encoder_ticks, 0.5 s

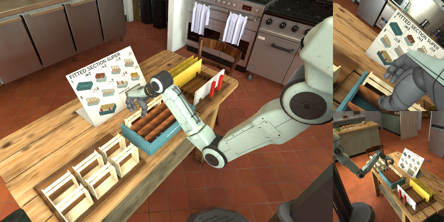R joints -32 18 112 -1 -91 1, 566 321 162, 3 2 -100, 86 51 3, 44, tips 19 25 149, 31 88 150, 8 88 150, -13 48 79. Torso joints 617. Base. Camera -170 447 871, 68 -25 -69, -32 -95 2
1686,2256,3318,2040,1014,2057,44,19,25,149,31,88,150,8,88,150,-13,48,79,617,0,0,2048

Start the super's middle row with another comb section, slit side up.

1511,2266,3304,1933,1000,2193,44,19,25,149,31,88,149,8,87,150,-13,48,80,617,0,0,2048
